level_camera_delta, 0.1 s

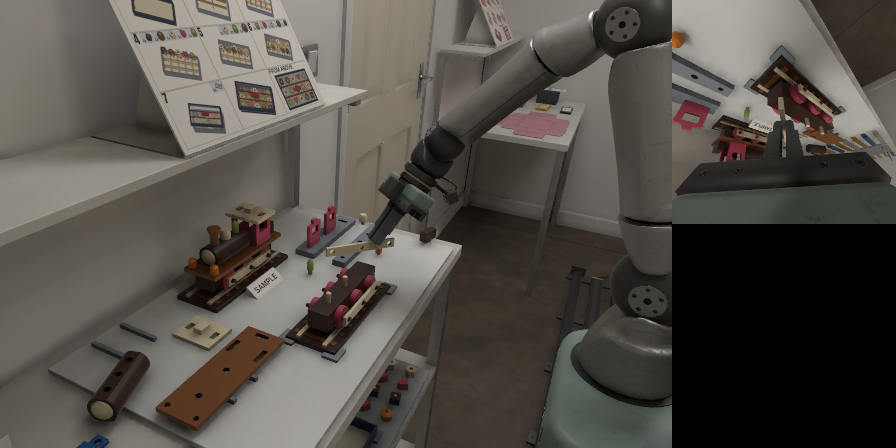R 98 458 922, -53 82 -21, 37 0 -93, 5. Base. Camera 591, 2 43 90, 100 -4 0

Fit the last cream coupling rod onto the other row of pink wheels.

R481489495499483500495
